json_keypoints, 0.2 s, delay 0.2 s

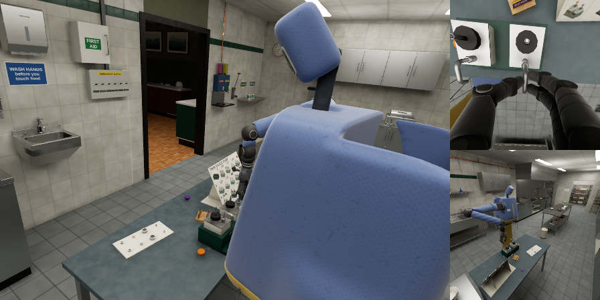R 526 -403 234, 1 0 -100, 18 -98 0, 3, tips 0 -12 176, 15 13 178, -15 13 178. Base. Camera -170 581 921, 62 -71 -34, -73 -68 8
{"arm": {"points": [524.9, -402.8, 354.0, 523.6, -391.9, 234.0, 527.7, -414.1, 234.0], "thumb": [0.0, -12.2, 176.0], "index": [15.2, 12.6, 177.6], "middle": [-15.2, 13.1, 177.6]}, "base": [0.0, 0.0, 0.000]}

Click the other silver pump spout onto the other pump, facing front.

{"arm": {"points": [485.3, -405.6, 336.3, 508.6, -393.4, 218.8, 511.4, -413.2, 219.0], "thumb": [0.0, 8.9, 165.4], "index": [15.2, -3.8, 170.3], "middle": [-15.2, -2.8, 170.6]}}
